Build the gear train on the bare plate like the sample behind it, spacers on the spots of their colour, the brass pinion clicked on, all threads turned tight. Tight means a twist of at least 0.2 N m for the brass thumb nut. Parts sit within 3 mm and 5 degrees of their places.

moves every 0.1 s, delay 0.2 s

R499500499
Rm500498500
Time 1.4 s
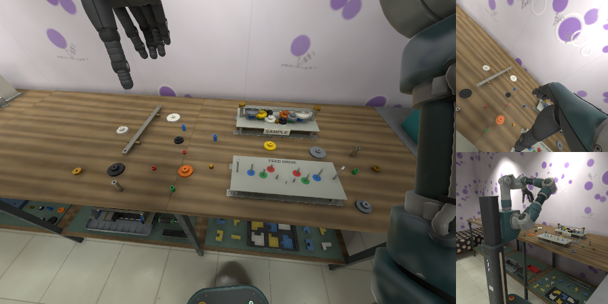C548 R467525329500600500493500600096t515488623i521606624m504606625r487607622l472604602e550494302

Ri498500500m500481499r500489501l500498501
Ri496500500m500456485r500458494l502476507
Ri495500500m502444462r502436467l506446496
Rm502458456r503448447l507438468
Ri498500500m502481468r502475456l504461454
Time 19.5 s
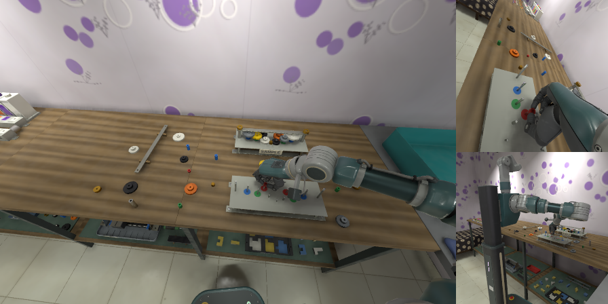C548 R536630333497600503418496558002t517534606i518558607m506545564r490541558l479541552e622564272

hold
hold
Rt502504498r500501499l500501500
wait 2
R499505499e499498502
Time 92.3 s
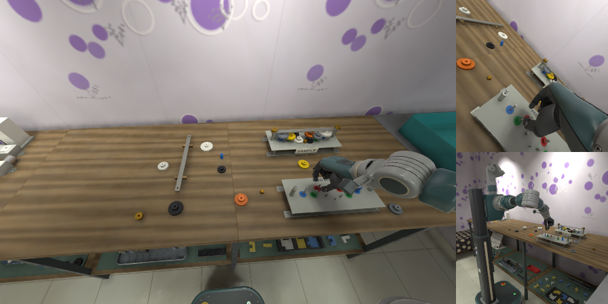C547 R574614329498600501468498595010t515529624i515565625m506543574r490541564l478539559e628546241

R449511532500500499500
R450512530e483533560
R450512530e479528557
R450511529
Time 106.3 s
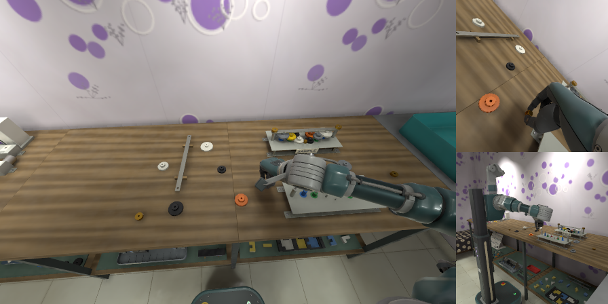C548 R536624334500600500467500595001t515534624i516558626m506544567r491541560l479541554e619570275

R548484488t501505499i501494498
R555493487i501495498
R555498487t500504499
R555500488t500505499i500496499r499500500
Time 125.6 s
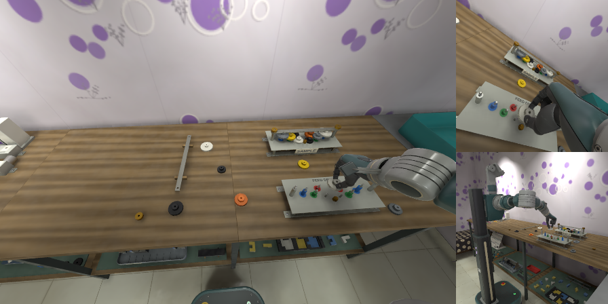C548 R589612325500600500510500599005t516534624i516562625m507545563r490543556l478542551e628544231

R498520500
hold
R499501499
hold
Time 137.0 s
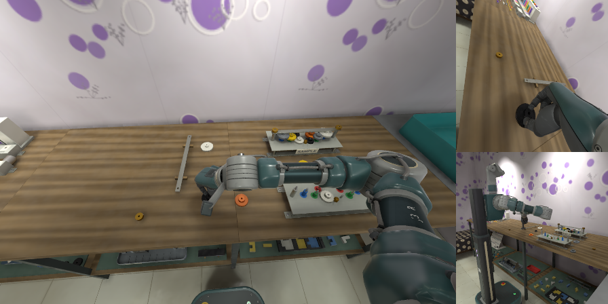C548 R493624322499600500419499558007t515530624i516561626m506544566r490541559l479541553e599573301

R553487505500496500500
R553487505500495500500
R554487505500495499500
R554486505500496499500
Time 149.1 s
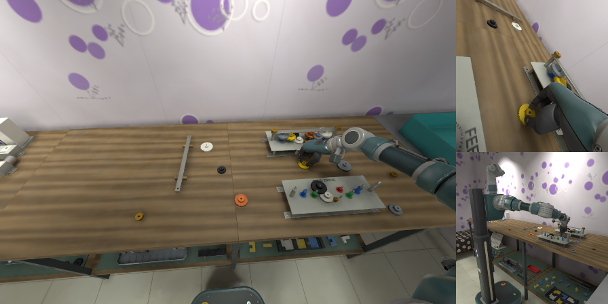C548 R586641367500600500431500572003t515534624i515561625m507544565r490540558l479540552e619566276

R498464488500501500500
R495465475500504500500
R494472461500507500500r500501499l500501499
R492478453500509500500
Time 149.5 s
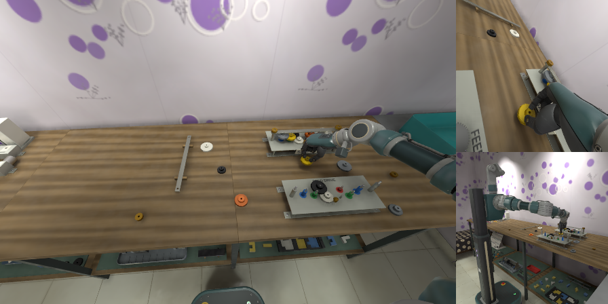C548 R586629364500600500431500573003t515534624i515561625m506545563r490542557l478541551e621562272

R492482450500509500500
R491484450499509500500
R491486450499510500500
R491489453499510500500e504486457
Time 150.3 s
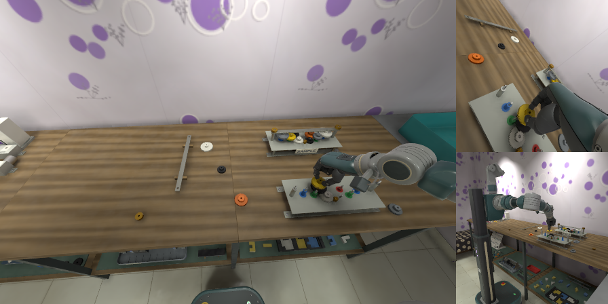C548 R580617328500600501451499587003t515534624i515561625m506545562r490542556l478542551e628548237

hold
hold
hold
hold
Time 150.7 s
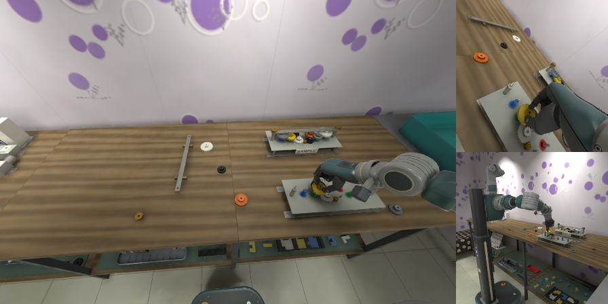C548 R579619326500600500452500588003t515534624i515561625m506545562r490542556l478542551e628547235

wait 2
R498502499500500501500
R498504499499500502500
R498506499
R499505500
R499504500
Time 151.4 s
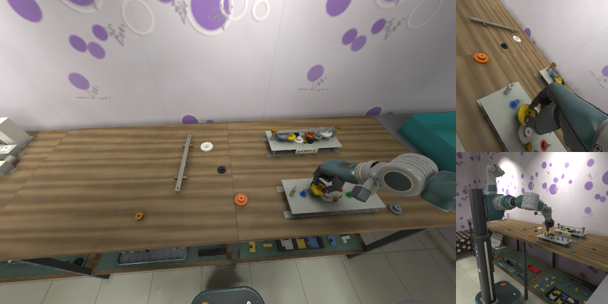C548 R579620326498600500452499588003t515534624i515561625m506545562r490542556l478542551e628547236

hold
hold
hold
hold
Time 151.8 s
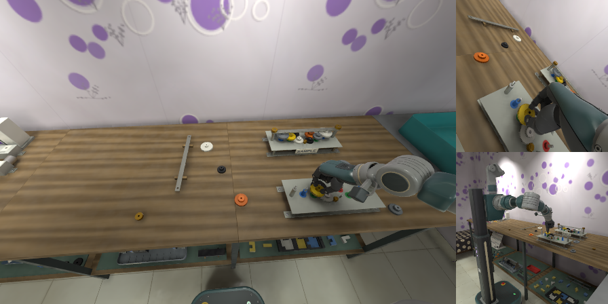C548 R579621326498600499452500588003t515534624i515561625m506545562r490542556l478542551e628548237

hold
hold
R498502499
R498505499
R499507499
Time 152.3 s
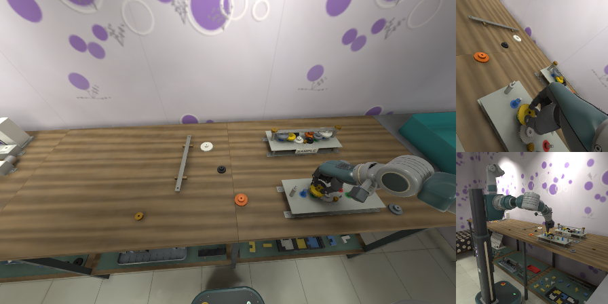C548 R579621326498600499452500588003t515534624i515561625m506545562r490542556l478542551e628548237

R499505499t501507498i501493498r500501500
R499503499t500502499i500498499r500501500
R499502499t500499500i500501500r500499500
Rt500499500i500501500r500499500
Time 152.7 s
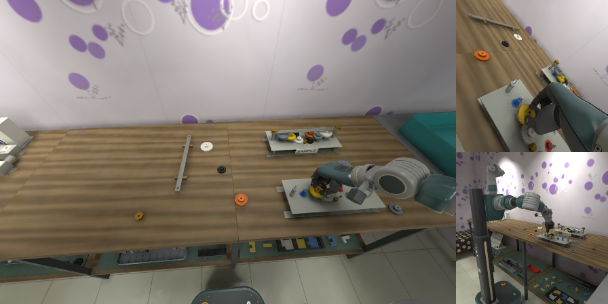C548 R579624326498600499452500588003t515534624i515561625m506545562r490542556l478542551e628548237

Rt500498500i500502500
Rt500498500i500502500
Rt500494500i500505500m500500502r500500501l500499501
Rt500494500r500498503l500499503
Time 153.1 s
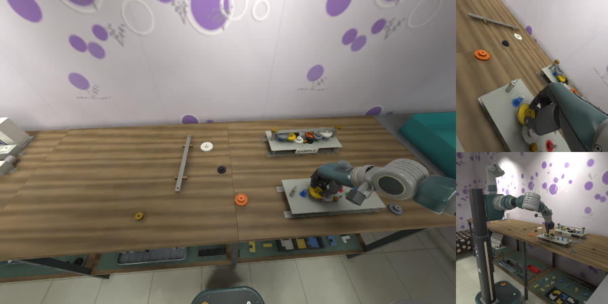C548 R579624326498600499452500588006t515533624i515563625m506545562r490542556l478542550e628548237

Rm500499507r500499506l501497504
Rm500500506r500499504l501498506
R499495499r500500503l500499503
R499488500m500501504r500500502l500500502
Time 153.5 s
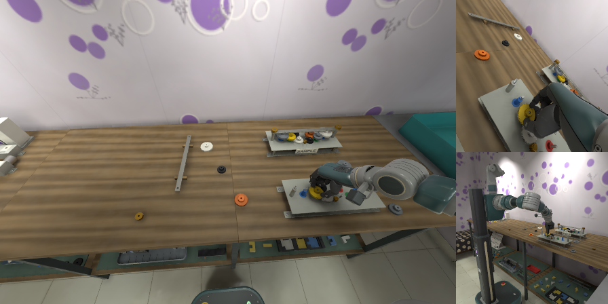C548 R579624326498600499452500588014t515526624i515568625m506544567r490540560l478539554e628548237

R507485506t501501500m500499505r500500505l500500503
R519489516t500506499i500496499m500499503r500500503l501500502
R532497526t500500501i499500500m500499502r500500503l501500502
R537506532t500503499i500496499r499500500
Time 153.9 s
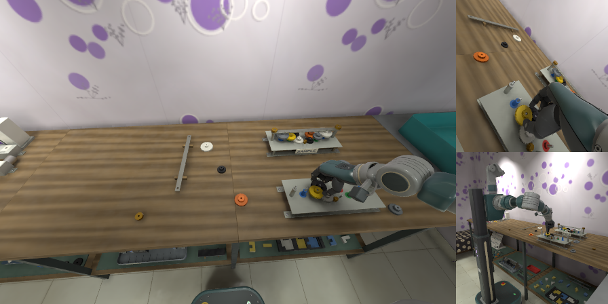C548 R580621327498600499452500588015t515526624i516568625m506544572r490540563l478539557e628548237

R539512533501500499500t500497501i500501501m500500501r500500501l500500501
R539514532
R540514531
R540513531t500499500
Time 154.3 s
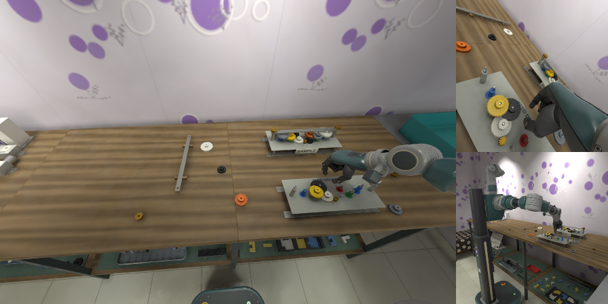C548 R594622339498600499452500587010t515529624i515566625m506543574r490540566l479539559e628550243

R539514532
R539514532
R538513531
R536512528501500498500
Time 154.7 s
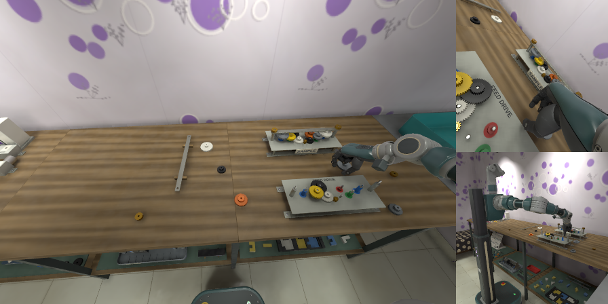C548 R611628352498600500452500587014t515526624i516568626m506543574r490540566l479539560e627555254

R529510523e489510531
R521507516
R512502510
R505501503
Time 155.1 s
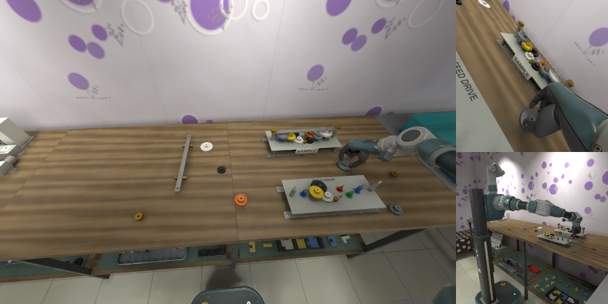C548 R625634363499600500451500587014t515526624i516568626m506543574r490540566l479539560e623560267

hold
hold
hold
hold
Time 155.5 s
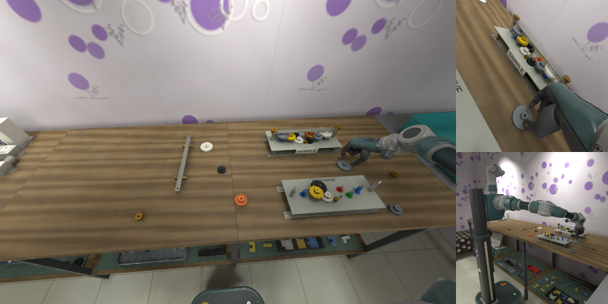C548 R629635366500600500451500587014t515526624i516568626m506543574r490540566l479539560e622562271

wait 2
R500505498
R500511498
R500513498
R499510499t500503500i499497500
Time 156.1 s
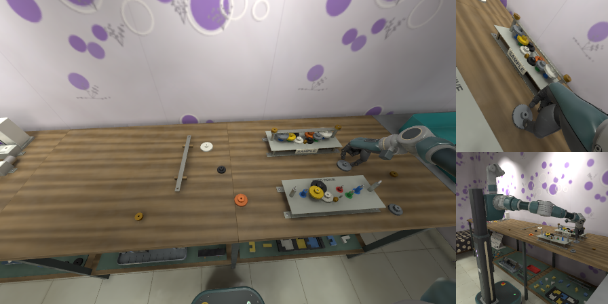C548 R629637366500600500451500587014t515526624i516568626m506543574r490540566l479539560e622562271

R499506499t500505500i500494500
R498503500
Rt500504500i501493500
Rt500504500i501493500
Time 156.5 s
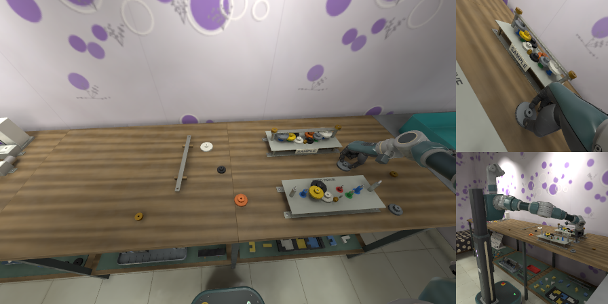C548 R630640366500600500451500587009t515529624i515565626m506543574r490540566l479539560e621564273

Rt500505500i500493500
Rt500502499i500496498
Rt501507498i501493497m500500499r500500499l500500499
Rt501512496i502489496m500500497r500500497l501500497
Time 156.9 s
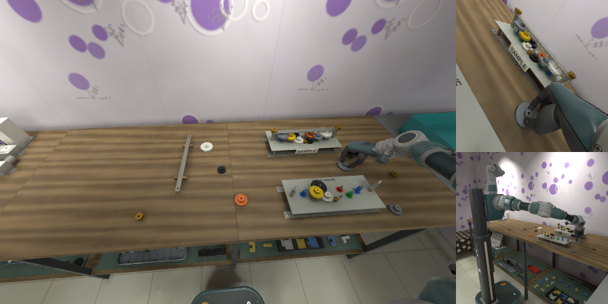C548 R630640366500600501452500587006t515531625i515560627m506543574r490540566l479539560e621564273

Rt501513496i502488496
R498496498m500500497r500500497
R498489497t501511497m500500497r500500497l501500497
R492479494t501509498i502490497m500500497
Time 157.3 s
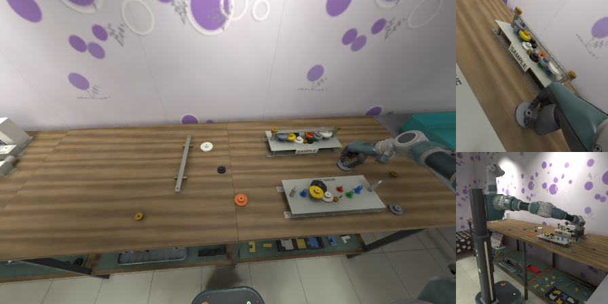C548 R630640366500600500452500587004t515532624i516560626m506544572r490540563l479539557e621564273

R481473486t501506498i501493498m500500497r500500497
R469472478t501505499i501495499m500500497l500501498
R461476473r499501498l500501499
R457480472t501507498i501493498
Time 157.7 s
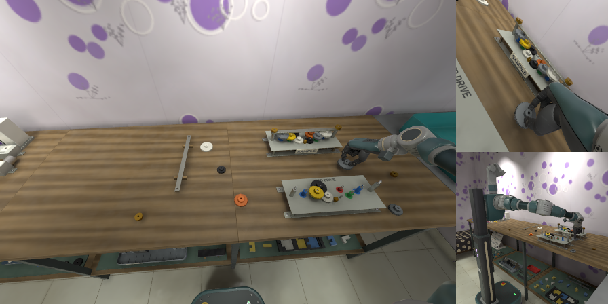C548 R625633363500600500451500587005t515531624i516560626m506544568r491540560l480539554e623560268

R455483471t501508498i501492497m500501498l500501499
R455483471t501509498i501491497r500501498
R455483470t501510497i501490497m500501498l500501499
R455484470t501512497i501489497m500500498r500501498l500501499
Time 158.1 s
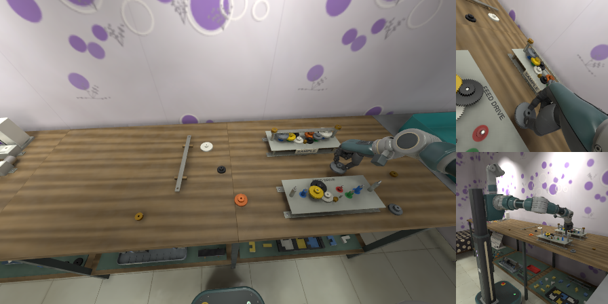C548 R608625352500600501452500587005t515531624i516559626m506544566r490541559l479540553e627555255

R455484470i502489496l500501499
R456484471r500501499
R456485471499500500500m500500499r500501499
R457487471e501499489
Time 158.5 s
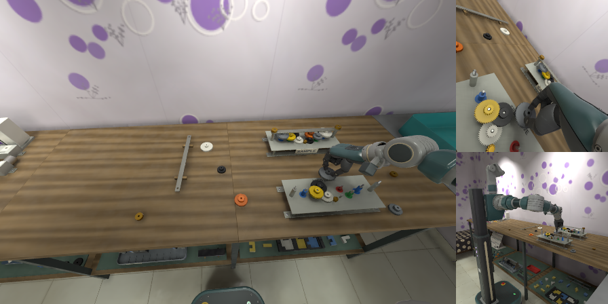C548 R590618341500600501451499587005t515532624i516559626m506545564r490542557l478542552e628551245

R459491472
R466497478
R477505485
R488507493
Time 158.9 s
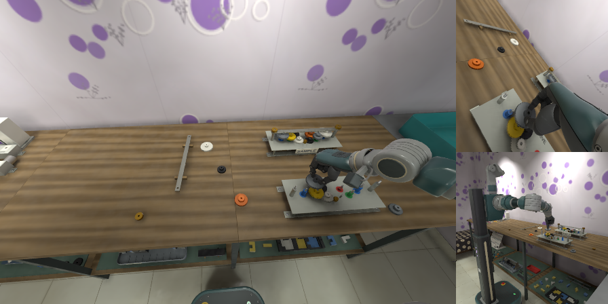C548 R574614330500600500451500587005t515532624i516559625m507545563r490543556l478542551e629550241

R495505497t502509498i501493498
Rt501506498i500496499m500500501
Rm500500502r500500501l500499501
Ri500495499m500499503r500499502l501499502
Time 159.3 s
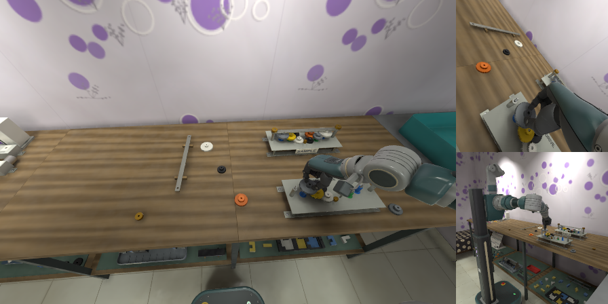C548 R570616327500600500452500587005t515532624i516560625m507545563r490543556l478542551e629550241

Rt501505499
hold
hold
hold
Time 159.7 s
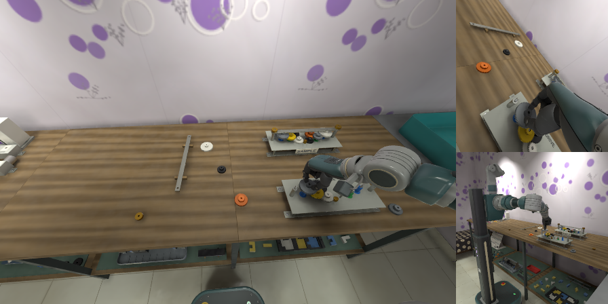C548 R570616327500600500451500587005t515532624i515561626m507544566r490542558l479541553e629550241

R500501499500500502500
R501502499500500504500
R501503498
R500503498501501502500
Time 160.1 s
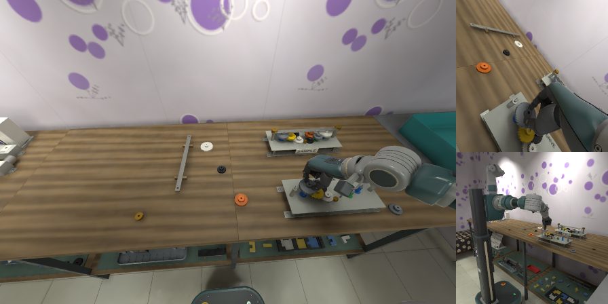C548 R570616327498600500451499587005t515532624i515560626m507544566r490542558l479541553e629550241

R499504499
R499504499
R499503499
hold
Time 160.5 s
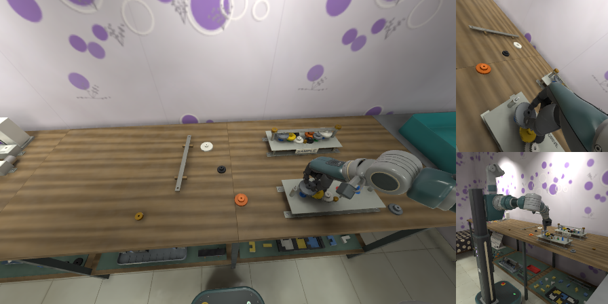C548 R570618327495600501452497588005t515532624i515560626m507544566r490542558l479541553e629549240

hold
hold
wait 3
R499503499
R499506499t499505499i501493498m500500501r500500501l500500501
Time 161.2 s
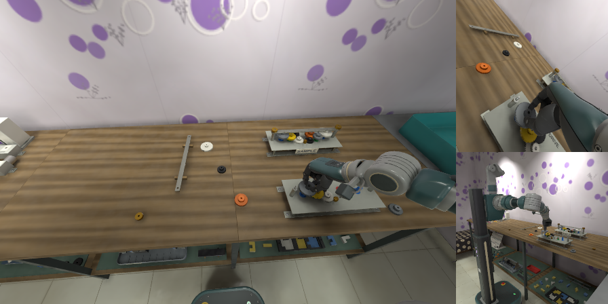C548 R570618327495600501452497588005t515532624i515561626m507544566r490542558l479541553e629549240

R499507499
R499506499t500503499i501495498
R499504499t500501500i500498500r500500499l500500499
R499502499t501500500i500501500m500500499
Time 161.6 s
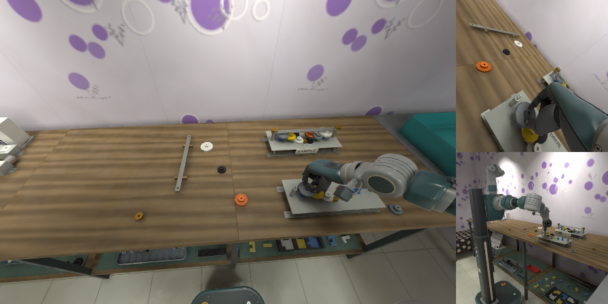C548 R570621327495600501452497588005t515532624i515560626m507544567r490542559l478541554e629549241

Rt501499500i500501500
R499500499t501498500i500502500
Rt500497500i499502500
Rt500494500i499507500m500500501r500500501l501500501
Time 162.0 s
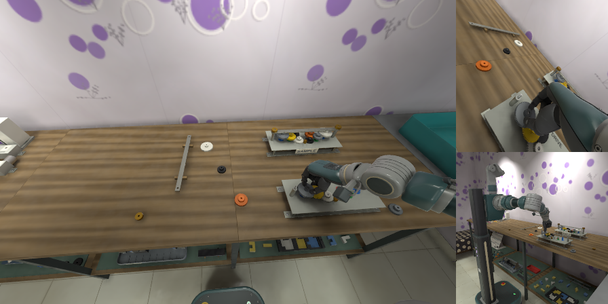C548 R570622327495600501452497588007t516531625i515562626m507544566r490542558l478541553e629550241

Rt500496500i500505500m500500502r500500502l500500503
Rt500498500i500503499
Rm500500502r500500502l500500503
R498495499m500500502r500500502
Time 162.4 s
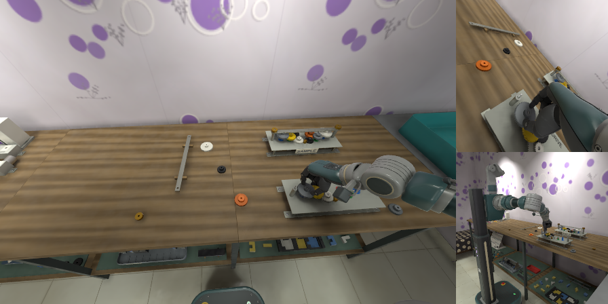C548 R570622327495600501452497588014t515526625i515568626m507544567r490542560l478541555e629550241

R498487499m500500502l500500502
R494478501m500500502r500500502
R487471504m500500502
R474476511t500499500i500501500m499500502r500500502l500499501
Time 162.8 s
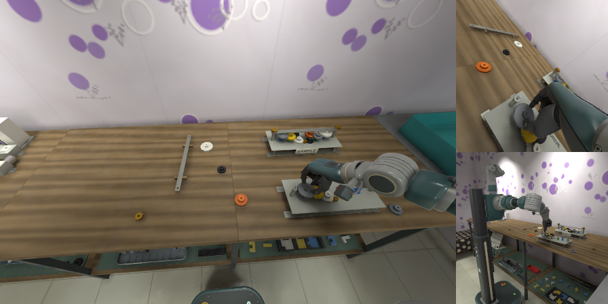C548 R570619327495600501452497588014t515526625i515568625m507544569r490542562l478541557e629549240

R461491517m499500502
R452506522500499499500m500500502r500500502
R449513523m500500502r500499501l501500501
R449514523500500499500m500500502r500499501l501500501e484517559
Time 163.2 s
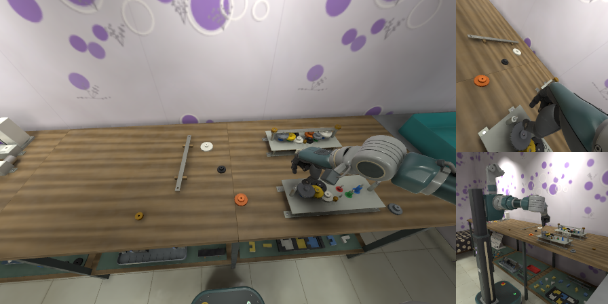C548 R559612332496600501452497588015t515525625i515569625m506543572r490541564l478540558e628552248

R450513522500501499500r500499501e480514557
R450513522l500499501
R450513521500500499500
R450514521
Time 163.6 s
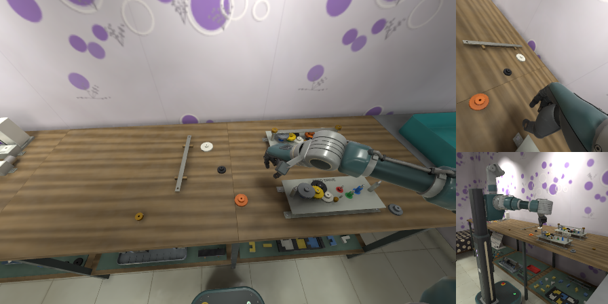C548 R539618342497600500452499588016t515525625i515569625m506543573r490540566l479540559e622559272

R451513522501500499500
R450514522501500499500
R450514522
R453516520500500499500
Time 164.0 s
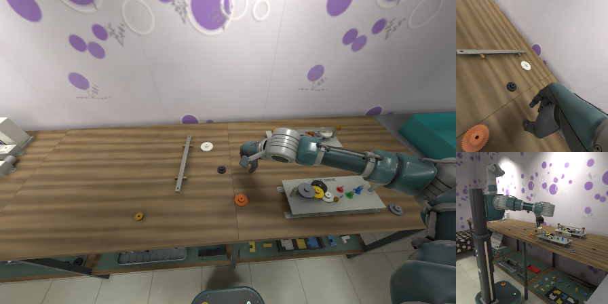C548 R517624352499600500452499588016t515525625i515569625m506543574r490540566l478539560e605568297

R457517518e461512528
R467518514
R479517509
R490513504
